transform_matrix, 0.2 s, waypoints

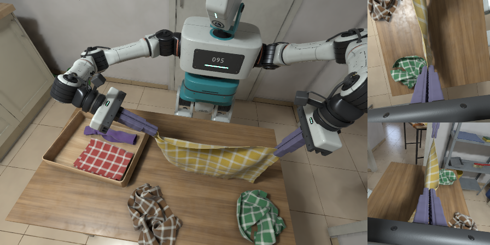R 515 -190 311, 3 87 -49, 100 -3 0, 3. L 527 199 318, -1 -18 -98, -100 3 0, 2. Base. Camera 829 -77 800, -59 -3 -80, -14 99 6
right matrix: 0.013 0.999 0.029 0.515 0.489 -0.032 0.872 -0.190 0.872 0.003 -0.489 0.311; gripper: 0.003
left matrix: -0.031 -1.000 -0.006 0.527 -0.984 0.031 -0.176 0.199 0.176 0.001 -0.984 0.318; gripper: 0.002
base: 0.000 0.000 0.000

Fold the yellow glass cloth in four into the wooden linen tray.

right matrix: 0.012 0.999 0.029 0.516 0.401 -0.032 0.916 -0.190 0.916 0.000 -0.401 0.307; gripper: 0.001
left matrix: -0.032 -0.999 -0.005 0.527 -0.984 0.032 -0.176 0.199 0.176 0.000 -0.984 0.315; gripper: 0.000
